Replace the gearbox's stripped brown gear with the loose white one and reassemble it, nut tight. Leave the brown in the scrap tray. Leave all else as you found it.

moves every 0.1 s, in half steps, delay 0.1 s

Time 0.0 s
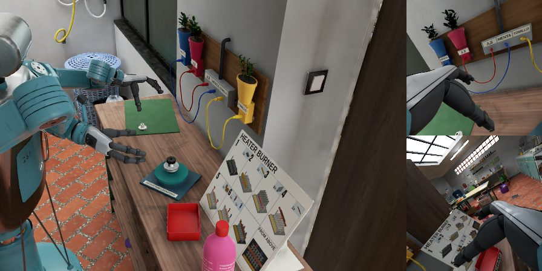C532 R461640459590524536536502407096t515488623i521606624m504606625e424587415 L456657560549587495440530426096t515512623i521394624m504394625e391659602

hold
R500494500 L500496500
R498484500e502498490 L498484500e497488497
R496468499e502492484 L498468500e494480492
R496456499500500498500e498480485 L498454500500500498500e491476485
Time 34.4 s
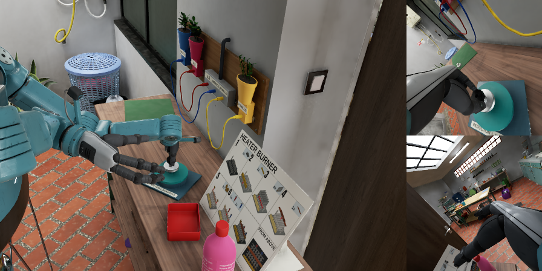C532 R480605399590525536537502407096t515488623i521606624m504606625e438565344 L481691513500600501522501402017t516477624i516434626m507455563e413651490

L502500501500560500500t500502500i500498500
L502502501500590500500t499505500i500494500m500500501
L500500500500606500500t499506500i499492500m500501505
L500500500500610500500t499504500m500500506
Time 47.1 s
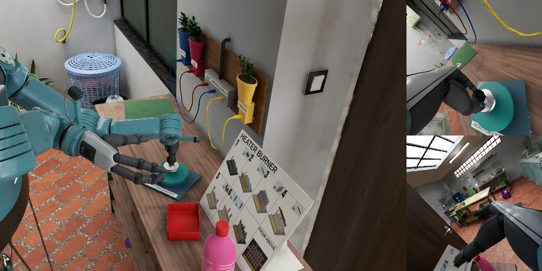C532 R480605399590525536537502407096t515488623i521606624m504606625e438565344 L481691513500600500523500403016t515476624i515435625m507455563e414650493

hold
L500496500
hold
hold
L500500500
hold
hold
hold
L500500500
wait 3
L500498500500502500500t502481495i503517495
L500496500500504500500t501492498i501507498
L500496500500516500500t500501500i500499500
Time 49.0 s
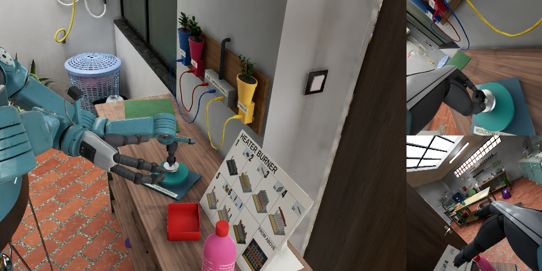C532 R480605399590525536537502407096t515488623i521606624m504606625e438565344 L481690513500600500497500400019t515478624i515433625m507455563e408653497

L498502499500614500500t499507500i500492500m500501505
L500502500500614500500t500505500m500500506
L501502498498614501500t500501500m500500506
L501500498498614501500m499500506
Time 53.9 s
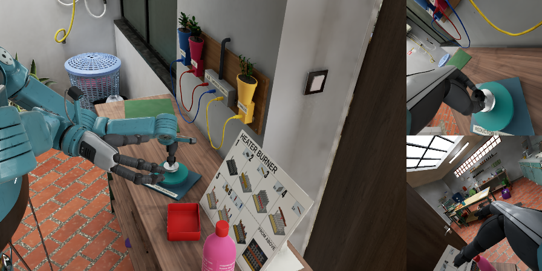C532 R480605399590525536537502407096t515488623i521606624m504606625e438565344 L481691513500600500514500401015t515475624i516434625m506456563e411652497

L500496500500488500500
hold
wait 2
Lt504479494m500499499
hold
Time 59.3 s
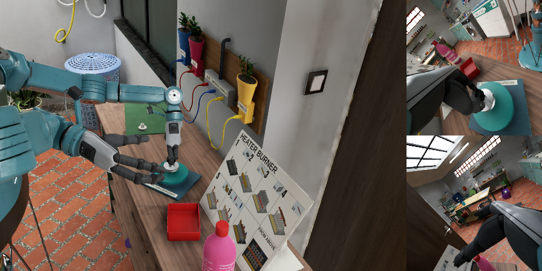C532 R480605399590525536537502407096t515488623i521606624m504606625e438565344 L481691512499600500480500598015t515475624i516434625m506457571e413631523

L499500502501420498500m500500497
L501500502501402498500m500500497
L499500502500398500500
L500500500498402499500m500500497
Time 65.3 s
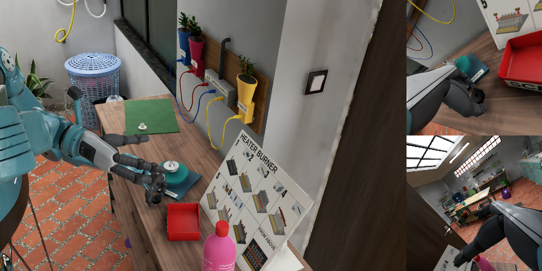C532 R480605399590525536537502407096t515488623i521606624m504606625e438565344 L470713484500600500447500415029t515483624i515422625m506456572e389666491

L500448506498498493500i500501500
L497426510495496488500i500503500
L496410515491494481500i500503500
L496402522487492478500
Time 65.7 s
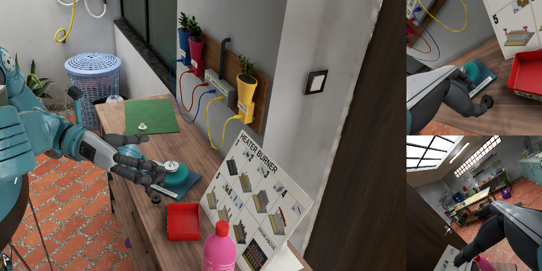C532 R480605399590525536537502407096t515488623i521606624m504606625e438565344 L470701485506600497448501414028t515483624i515422625m506456574e388665494

L495404536486490474500i500501500e484496531
L495414550486488474500e478494538
L493440573487488472500e463496546
L495464592487490472500
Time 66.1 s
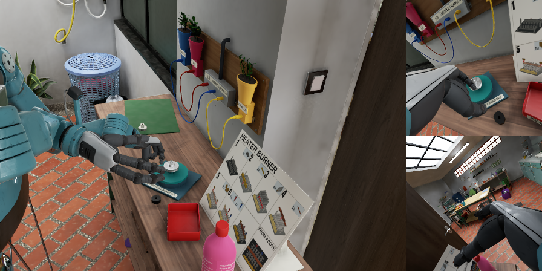C532 R480605399590525536537502407096t515488623i521606624m504606625e438565344 L470682493526596488455501411028t515483624i515423625m506456574e384665501

L496486602486490474500
L499502597488490476500
L508526570492492483500
L518542540496496491500
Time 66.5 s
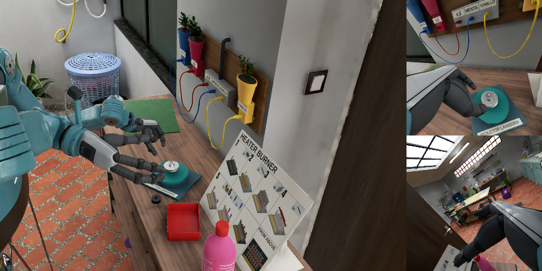C532 R480605399590525536537502407096t515488623i521606624m504606625e438565344 L470679513543588482462500408028t515483624i515423625m506456574e373664510

L519540513497498495500
L513528499
L507514496
L505506497
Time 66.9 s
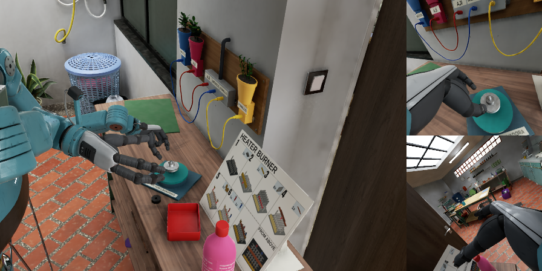C532 R480605399590525536537502407096t515488623i521606624m504606625e438565344 L474686516546587481463499407028t515483624i515423625m506456574e371665510

hold
L500502500
hold
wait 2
L509508496
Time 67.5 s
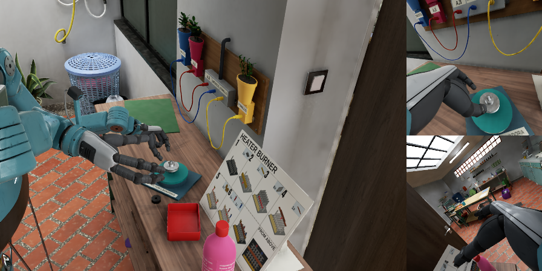C532 R480605399590525536537502407096t515488623i521606624m504606625e438565344 L474687516546587481463500407028t515483624i515423625m506456574e372665509

L519516491
L528524487
L530528487e521500491
L521528491
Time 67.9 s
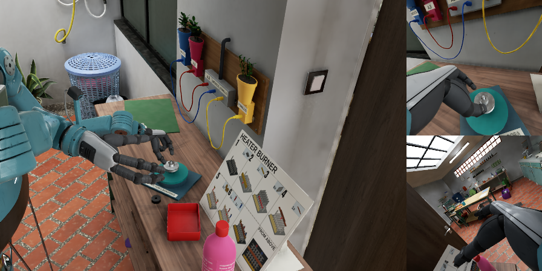C532 R480605399590525536537502407096t515488623i521606624m504606625e438565344 L478691514546587481463500407028t515483624i515423625m506456574e374665507

L509520496
L502512499
L502508501
hold
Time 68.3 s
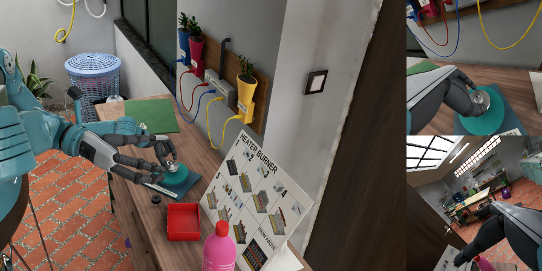C532 R480605399590525536537502407096t515488623i521606624m504606625e438565344 L480695513546587481463500407028t515483624i515423625m506456574e376665506

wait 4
Lt500495500i500505500
hold
Lt500495500i500505500
Lt500496500i500505500
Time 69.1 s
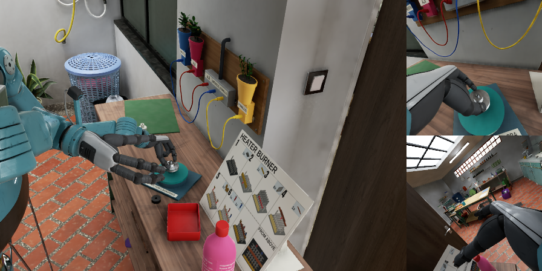C532 R480605399590525536537502407096t515488623i521606624m504606625e438565344 L481695513546587481463500407021t515479624i515428625m506456574e376665506

Lt500501500i500505500
Li500505500
Li500505500
Li500505500
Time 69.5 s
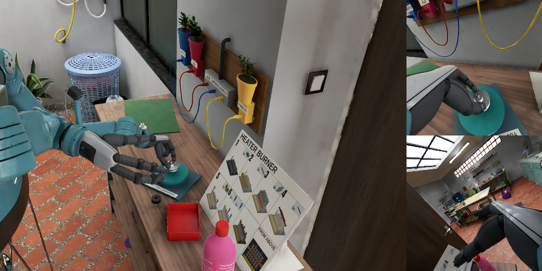C532 R480605399590525536537502407096t515488623i521606624m504606625e438565344 L481695513546587481463500407019t516479624i515433625m506456574e376665506

Li500505500
Li501505500
Li501506500
Lt500496499i500503499
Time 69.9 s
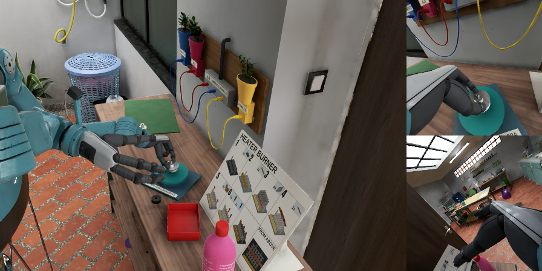C532 R480605399590525536537502407096t515488623i521606624m504606625e438565344 L480695513546587481463500407017t515480625i516438626m506456574e376665506

Lt500489498i501509497m500500498
Lt501484496i502514494m500500497
Lt501485497i503515494m500500497
Lt501486497i503516494m500500497
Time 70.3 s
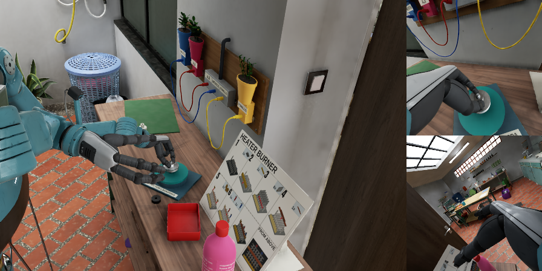C532 R480605399590525536537502407096t515488623i521606624m504606625e438565344 L481695513546587481463500407009t515473623i516441625m507456572e376665506

L499492498m500500497
L499480498m500500497
L501464498m500500497
L500450500m500500497
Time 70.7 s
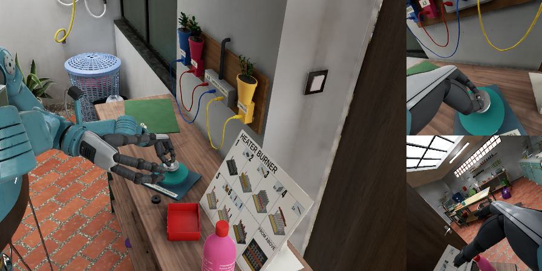C532 R480605399590525536537502407096t515488623i521606624m504606625e438565344 L480691513546587481463499407009t514472624i516441625m507456568e377665506

L499452512
L501466537500498500500t503487496m500500497
L499486568500496500500
L497502592500494500500e491480541
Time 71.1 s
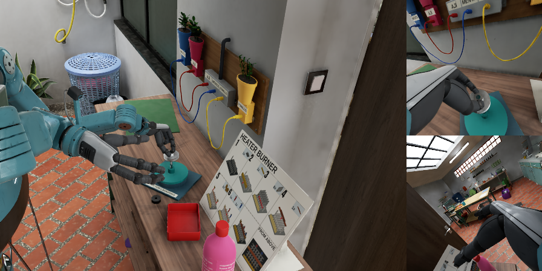C532 R480605399590525536537502407096t515488623i521606624m504606625e438565344 L480684518546587481464500407009t515473624i517442625m507456565e378664509

L497512605500492500500i502514495m500499498e490478545
L499512607501492498500
L497518605502492499500
L496528602502492501500
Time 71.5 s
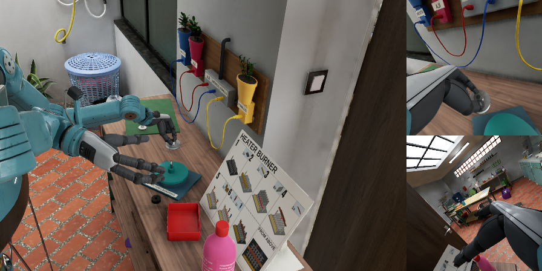C532 R480605399590525536537502407096t515488623i521606624m504606625e438565344 L480687540548586484468500405009t515473623i517442625m507455563e377660517

L497546592500492500500
L499566574500492500500
L499576549500492500500
L498572522500494500500
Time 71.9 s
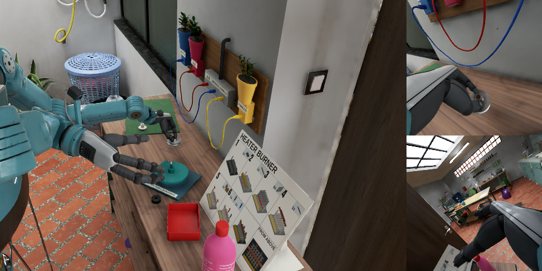C532 R480605399590525536537502407096t515488623i521606624m504606625e438565344 L480698558548587487474500404009t515473623i517442625m507455563e378657521

L498556506501496498500
L500538500
L500526500502498501500t504486497
L500518500
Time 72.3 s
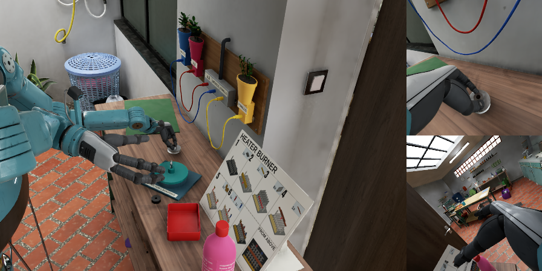C532 R480605399590525536537502407096t515488623i521606624m504606625e438565344 L480708560549586488476500403009t515473623i517442625m507455563e381658518

L501514498
hold
hold
hold
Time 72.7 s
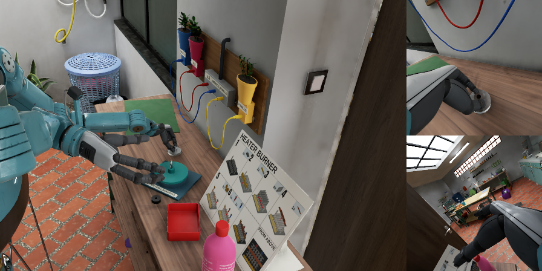C532 R480605399590525536537502407096t515488623i521606624m504606625e438565344 L480711559549587489477500403009t517473624i517442625m507455563e382659517

Lt500493498i500508497
Lt499500500i500501500
Lt500501500i500499500
Lt500501500i500498500
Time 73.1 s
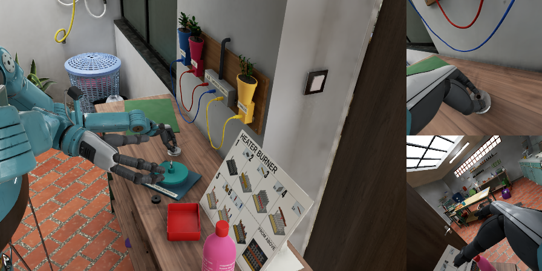C532 R480605399590525536537502407096t515488623i521606624m504606625e438565344 L480711559549587489477500403011t517474624i516441625m507455562e382659517

Lt500502500i500498500
Lt500502500i500497500
Lt500508500i500487500m500501504
Lt499508500i500483499
Li499484499m500501508
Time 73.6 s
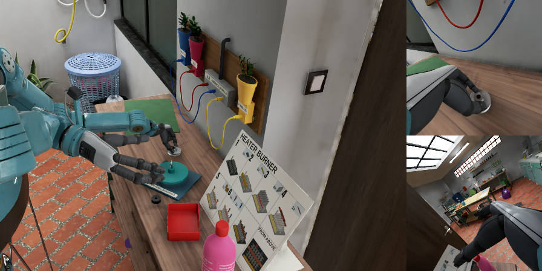C532 R480605399590525536537502407096t515488623i521606624m504606625e438565344 L480711559549587489477500403021t517479624i516432625m507456565e382659516

Lt498503500i499493500m500501507
L498494501t499500501i499501501m499500506
L491484502t499498501i500504501e484496514
L488462499t500498500m500500502
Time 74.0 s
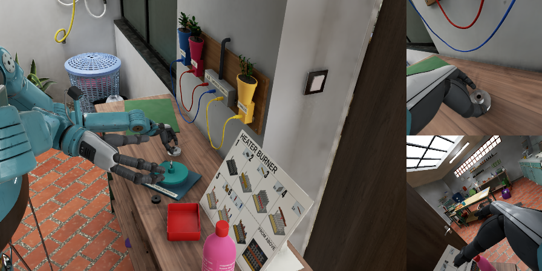C532 R480605399590525536537502407096t515488623i521606624m504606625e438565344 L479709560549586489477500403028t515483625i515423625m506457573e381658518

L490438489500504500500i500502500
L495418478500506500500
L497408464500508500500
L495416447500508500500
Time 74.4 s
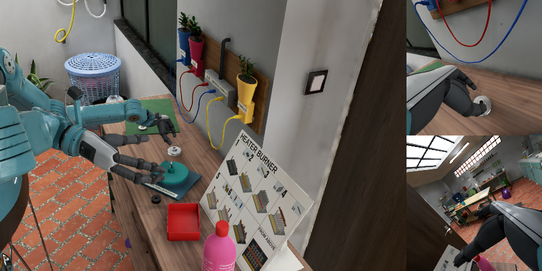C532 R480605399590525536537502407096t515488623i521606624m504606625e438565344 L477696556549587488474501403026t515482624i515425625m506457574e377658520

L489438423498510501500
L483464407498510501500e478512488
L477486399500508500500e473518476
L475500396500508500500e475522469
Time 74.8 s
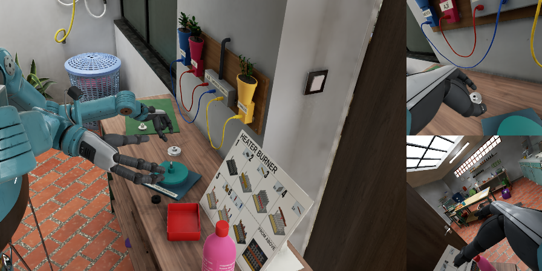C532 R480605399590525536537502407096t515488623i521606624m504606625e438565344 L475684540547587484468500405026t515482624i515425625m506457574e373659520

L477504397500508500500e479522463
L488516410500508500500e489520464
L505534433e501518465
L515540458
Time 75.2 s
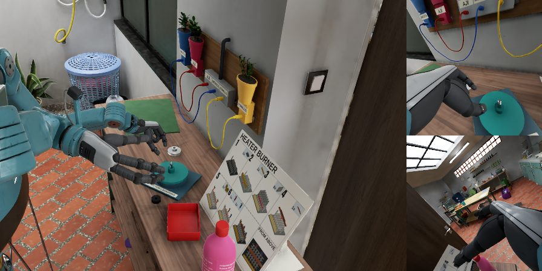C532 R480605399590525536537502407096t515488623i521606624m504606625e438565344 L471687520547587482463501407026t515482624i515425625m506457574e368663513

L516532479
L510520492
L507512498
hold
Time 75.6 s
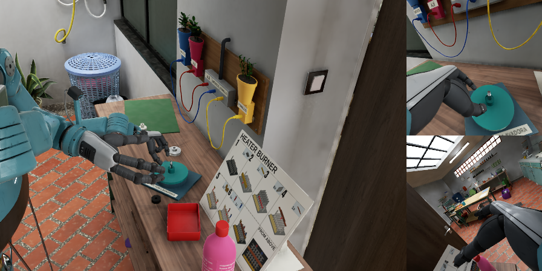C532 R480605399590525536537502407096t515488623i521606624m504606625e438565344 L474693516547587482463501407026t515482624i515425625m506457574e370665508

hold
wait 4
L509508496
L519518492
L528526489
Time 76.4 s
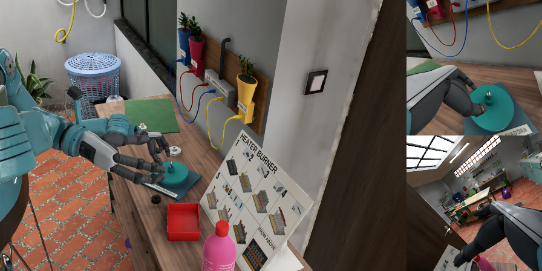C532 R480605399590525536537502407096t515488623i521606624m504606625e438565344 L474694515546587482463500407026t515482624i515425625m506457574e371665508

L530530487
L521526491
L509520496
L504514499
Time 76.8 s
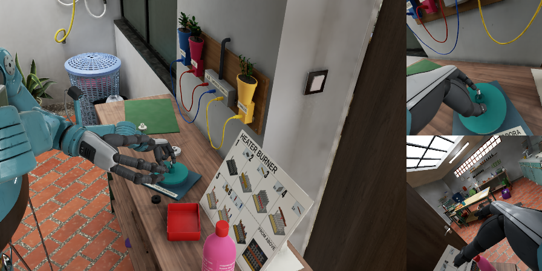C532 R480605399590525536537502407096t515488623i521606624m504606625e438565344 L480700513546587482463501407026t515482624i515425625m506457574e375666504

L502508499
hold
hold
hold
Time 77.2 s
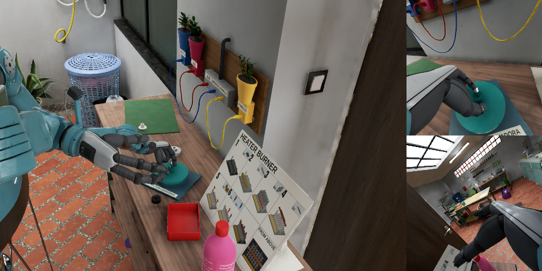C532 R480605399590525536537502407096t515488623i521606624m504606625e438565344 L480701513547587482463500407026t515482624i515425625m506457574e376666504

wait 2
Lt500496500i500505500
hold
Lt500496500i500505500
Lt500496500i500505500
Lt500496500i500505500
Lt500496500i500506500
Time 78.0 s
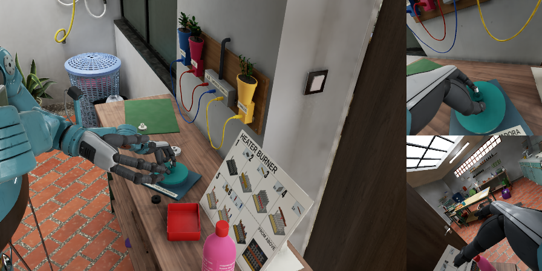C532 R480605399590525536537502407096t515488623i521606624m504606625e438565344 L480701513547587482463501407018t516477624i515431626m506457574e375666504

Lt499496500i500506500
Lt499496500i500506500
Lt500498500i500501500
Lt501492498i502509497m500500499
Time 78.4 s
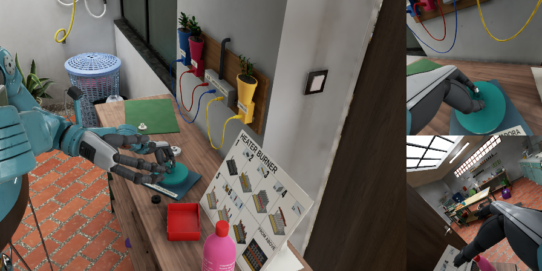C532 R480605399590525536537502407096t515488623i521606624m504606625e438565344 L480701513547587482463501407012t515473625i515437626m506457574e375666504

Lt502484495i503517494m500500497
Lt502478492i504522491
L500494500t502479493m500500497
L500480500t502479493i503522491m500500497
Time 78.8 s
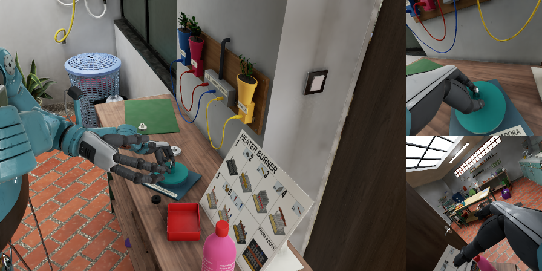C532 R480605399590525536537502407096t515488623i521606624m504606625e438565344 L480701513546587482463501407008t515471624i516439625m507457572e375666504

L499462502m500500497
L500444500t504479493m500500497e508492517
L499432502
L497430503m500500497
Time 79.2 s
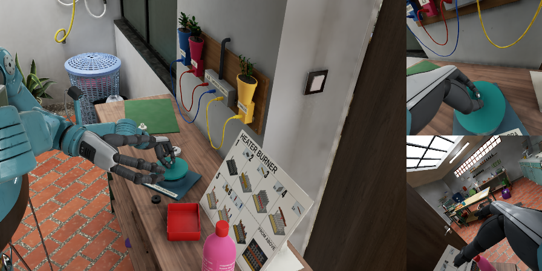C532 R480605399590525536537502407096t515488623i521606624m504606625e438565344 L480694513547587482463501407008t514471624i516439625m507457568e376665505

L484444521
L463470548t504479493m500500497
L442492572500498500500
L433502582498496499500
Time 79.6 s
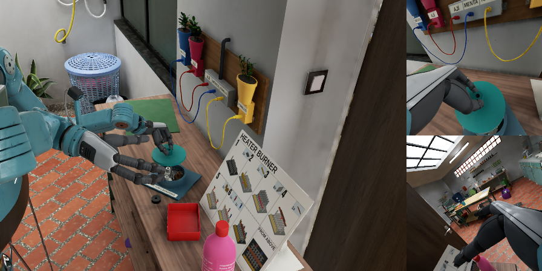C532 R480605399590525536537502407096t515488623i521606624m504606625e438565344 L477683518547587482463501407008t514471624i516439625m507457565e375664510

L432504586500496500500t504479493m500499499e426478547
L432506588500496500500
L432514588500496500500
L433530584500496500500
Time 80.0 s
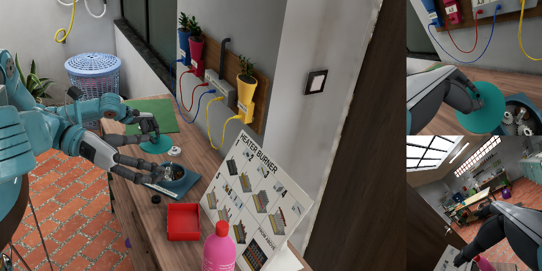C532 R480605399590525536537502407096t515488623i521606624m504606625e438565344 L463684536547586483465500406009t515471624i516439625m507456563e359660519

L442552572502494501500
L456576557
L472586536499496502500
L485580519499496502500
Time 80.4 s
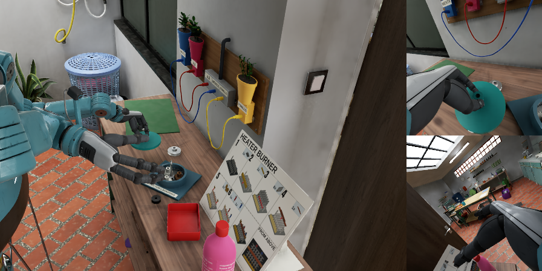C532 R480605399590525536537502407096t515488623i521606624m504606625e438565344 L451694551548586484468501405009t515471624i516439625m507456563e348657521

L495562505e502512484
L498540499e503508490
L498524499e502504492
L500516500e503504495
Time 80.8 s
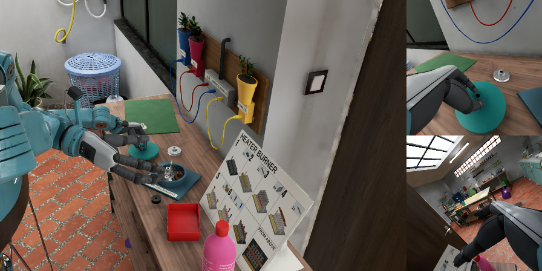C532 R480605399590525536537502407096t515488623i521606624m504606625e438565344 L449708553547587485470500405009t515471624i516439625m507456563e348659518

L500512500e503502497
L500508500
hold
hold
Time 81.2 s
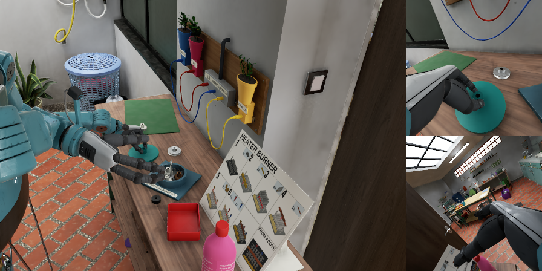C532 R480605399590525536537502407096t515488623i521606624m504606625e438565344 L449710553547587485470500405009t515471624i516439625m507456563e348660517

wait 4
Lt502489497i501511497
Lt499500500i500501500
Lt500501500i500499500
L500502500t500501500i500499500
